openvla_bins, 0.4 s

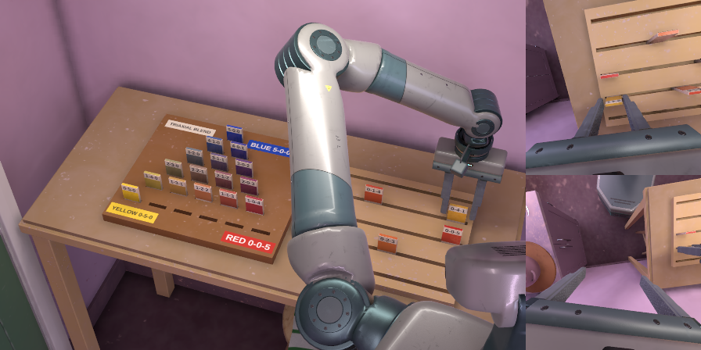R 680 8 1447, 3 69 72, -81 -41 43, 128. L 397 69 1642, 3 69 72, -94 -22 26, 46. Base. Camera 1316, -3 -69 -72

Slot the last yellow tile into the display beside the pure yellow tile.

128 128 128 128 128 128 255 128 129 128 129 128 128 58 128 128 128
